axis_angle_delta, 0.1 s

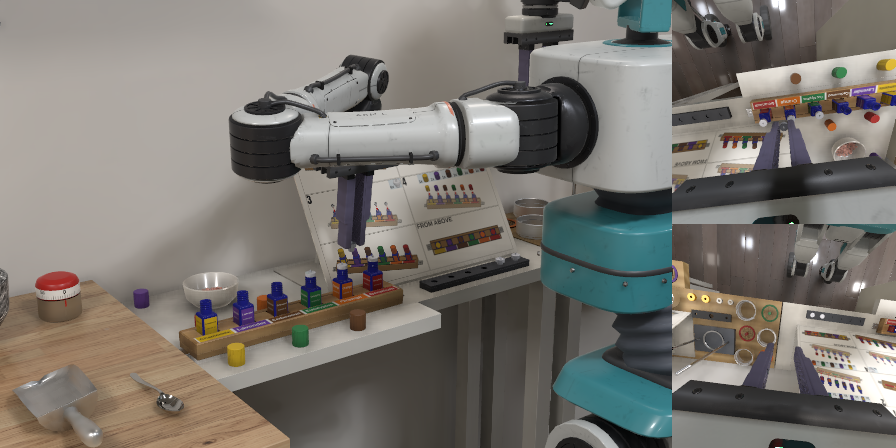R 450 -190 261, 0 0 -100, 0 100 0, 38. L 386 266 110, 14 0 -99, -2 100 -1, 15. Base. Camera -768 1040 554, 80 -52 -29, -55 -84 -2

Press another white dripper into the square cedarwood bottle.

right position: 0.0 0.0 0.0; rotation: -1.00 0.04 0.03 0.1
left position: 0.0 5.4 0.0; rotation: 0.96 -0.04 0.29 0.4; gripper: 0.0
base: 0.0 0.0 0.0
